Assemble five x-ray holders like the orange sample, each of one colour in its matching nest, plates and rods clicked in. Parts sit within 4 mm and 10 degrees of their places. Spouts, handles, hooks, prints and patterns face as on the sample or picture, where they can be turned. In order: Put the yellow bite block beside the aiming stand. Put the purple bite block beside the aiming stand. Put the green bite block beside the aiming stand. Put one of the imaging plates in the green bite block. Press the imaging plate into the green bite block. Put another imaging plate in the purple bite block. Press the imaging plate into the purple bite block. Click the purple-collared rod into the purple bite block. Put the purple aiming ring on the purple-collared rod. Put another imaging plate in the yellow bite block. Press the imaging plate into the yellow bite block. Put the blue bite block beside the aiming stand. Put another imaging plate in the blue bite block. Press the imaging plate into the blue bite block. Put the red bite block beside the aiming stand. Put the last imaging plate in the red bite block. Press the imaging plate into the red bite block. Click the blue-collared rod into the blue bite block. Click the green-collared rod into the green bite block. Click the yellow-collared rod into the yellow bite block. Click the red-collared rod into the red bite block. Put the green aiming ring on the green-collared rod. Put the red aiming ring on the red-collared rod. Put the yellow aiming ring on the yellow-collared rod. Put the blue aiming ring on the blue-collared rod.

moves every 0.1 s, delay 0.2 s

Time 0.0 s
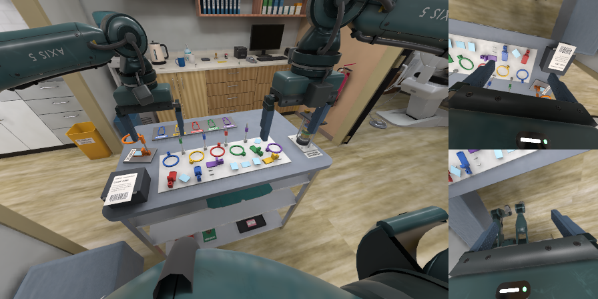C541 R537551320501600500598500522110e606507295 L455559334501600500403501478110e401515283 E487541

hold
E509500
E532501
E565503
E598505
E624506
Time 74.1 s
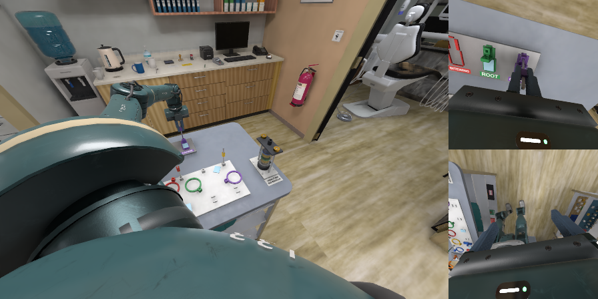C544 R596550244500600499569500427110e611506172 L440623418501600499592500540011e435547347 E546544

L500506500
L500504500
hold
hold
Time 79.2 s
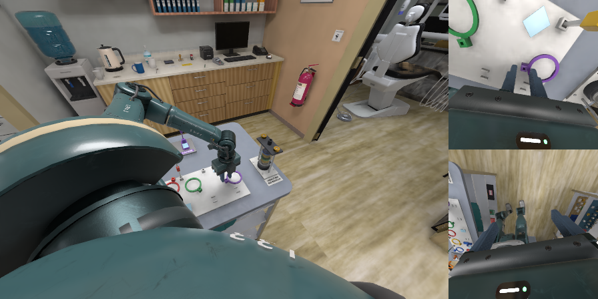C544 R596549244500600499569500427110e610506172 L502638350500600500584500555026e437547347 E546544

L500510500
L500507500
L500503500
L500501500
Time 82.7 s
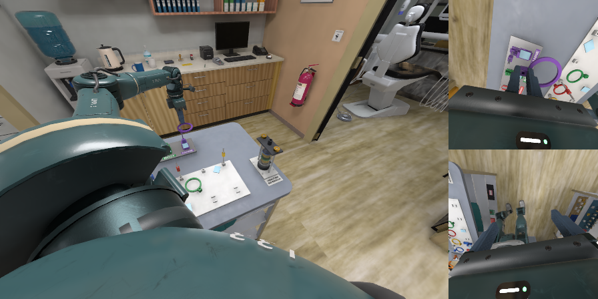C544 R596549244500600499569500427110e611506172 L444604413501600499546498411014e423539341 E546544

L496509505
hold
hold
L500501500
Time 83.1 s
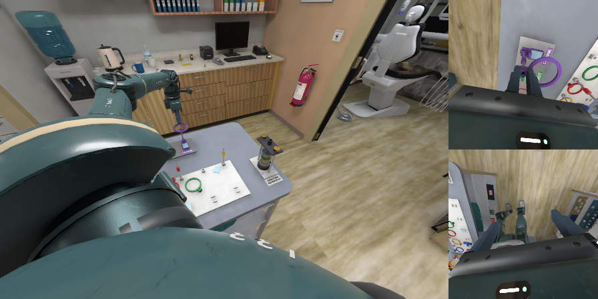C544 R596549244500600499569500427110e610506172 L440609418500600500540500408014e430540345 E546544

L500503500500500499500
L500505500500500498500
L500505500
L500505500
L500506500
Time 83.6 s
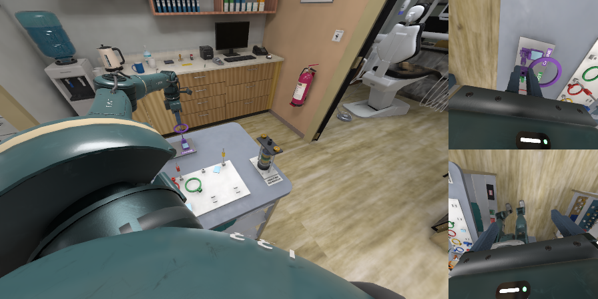C544 R596549244500600499569500427110e610506172 L440610418501600500540499408014e430541345 E546544

L500506500
hold
L500502500
hold
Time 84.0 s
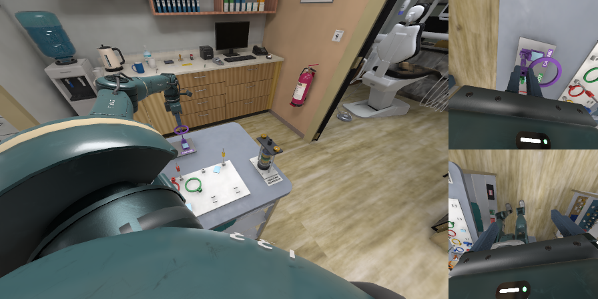C544 R596550244500600499569500427110e610506172 L440612418501600500540499408014e431542345 E546544

hold
L499507500
L499512500
L500516500
L500517500
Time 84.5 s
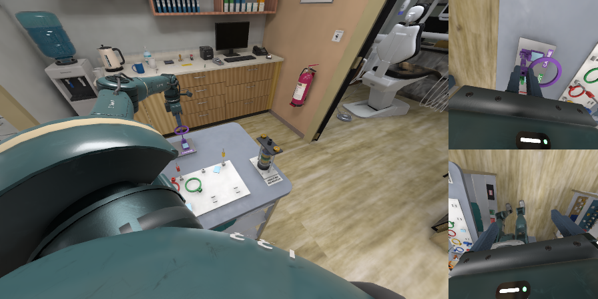C543 R596550244500600499569500427110e610506172 L440613418502600500540499408014e431542346 E546544

L499517499
L498516499499500501500
L499512499
L499509499
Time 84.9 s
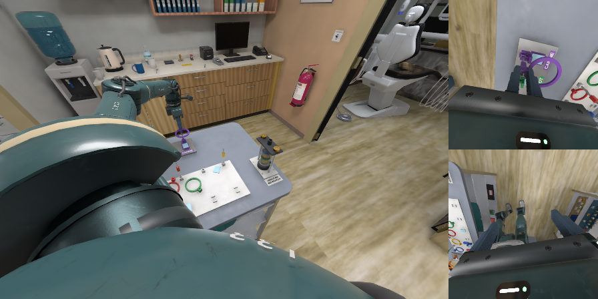C543 R596550244500600499569500427110e610506172 L440618418501600500540500408014e432544346 E546544

hold
hold
L499505500
L500502500499500500513
L500501500
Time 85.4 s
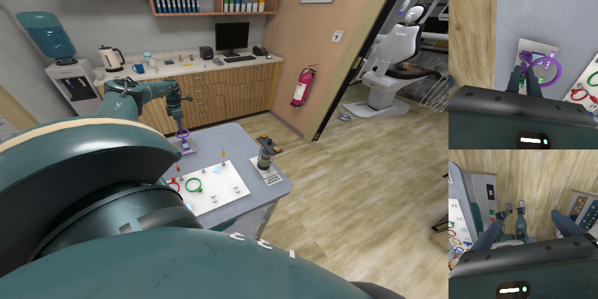C543 R596550244500600500569500427110e610506172 L440618418501600500540499408014e433544347 E546544

hold
L500499500
hold
hold
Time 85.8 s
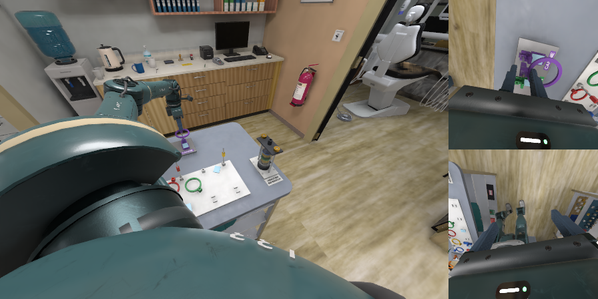C544 R596549244500600499569500427110e610506172 L440618418501600499540499408027e433544346 E546544

hold
hold
L500489500
L502479498500499500513
L514478486500496500500
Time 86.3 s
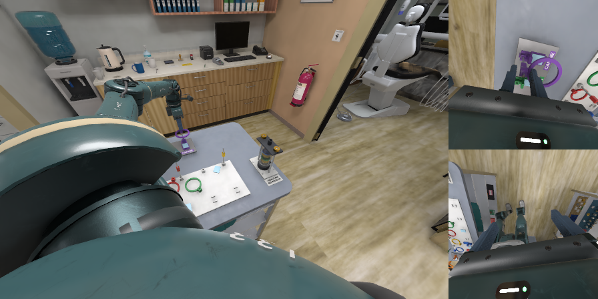C544 R596549244500600499569500427110e610506172 L440618418501600499540499408027e434544346 E546544

L527483473500492500500
L535491464501486500500
L539499461500482500500
L542504459500480500500
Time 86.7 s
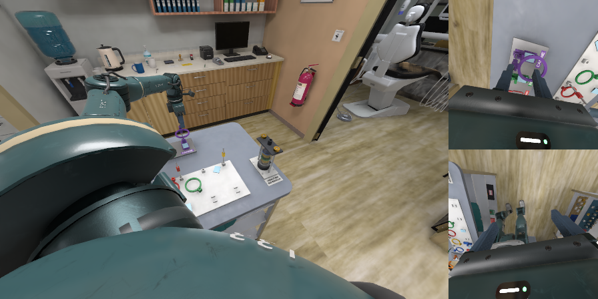C544 R596549244500600499569500427110e611506172 L446610412501600499545499411040e425540342 E546544

L542507458499479500500
L541509457499479499500
L541511458499480499500
L540515460500480500500
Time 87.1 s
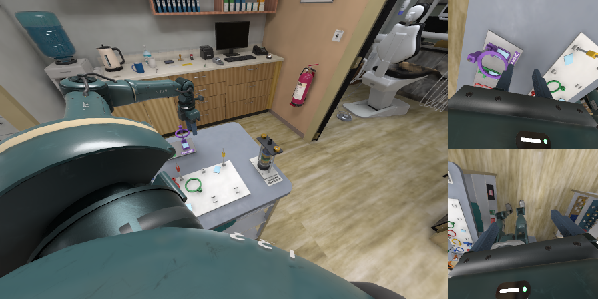C544 R596549244500600499569500427110e610506172 L462611395500600500568500427040e418539337 E546544

L539519461500479500500
L536527463499479500500
L532534467499479500500
L524539475499482500500
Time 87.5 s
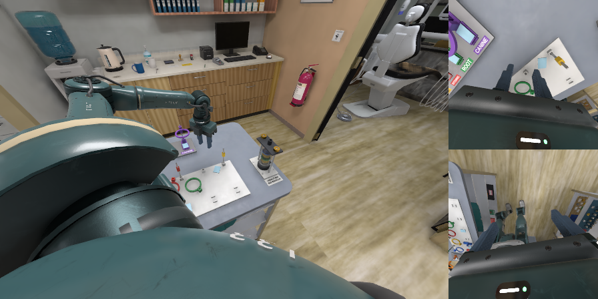C544 R596549244500600499569500427110e610506172 L479617378500600501587500450040e420540339 E546544

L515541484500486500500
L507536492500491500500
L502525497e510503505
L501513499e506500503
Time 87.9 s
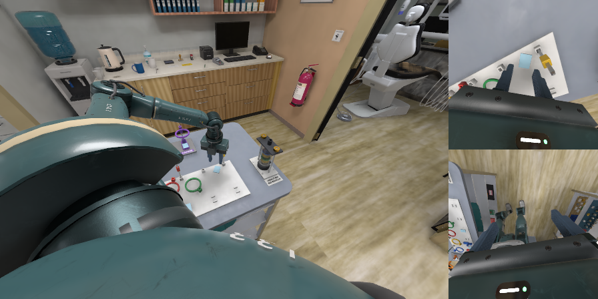C544 R596549244500600499569500427110e610506172 L490633368500600500597500474040e428545344 E546544

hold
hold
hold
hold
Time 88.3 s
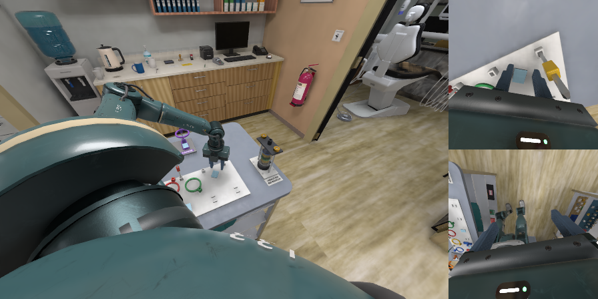C544 R596549244500600499569500427110e610506172 L491640367500600500597500478040e431546345 E546544

L496497488
L492495476
L491499474
L493503479
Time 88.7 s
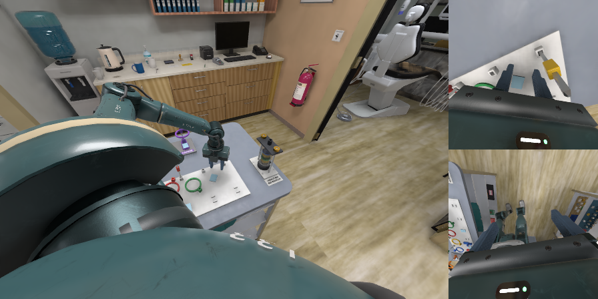C544 R596549244500600499569500427110e610506171 L491639365500600500597500477040e430546344 E546544

L497503489
hold
hold
L499504498
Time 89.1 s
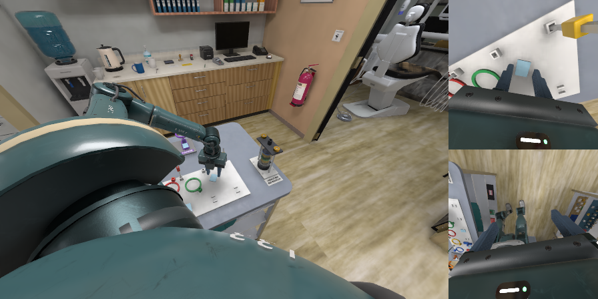C544 R596549244500600499569500427110e610506172 L488639356500600500597500477040e426545342 E546544

L499508497
L499510498
L500509499501500500500
L500507499
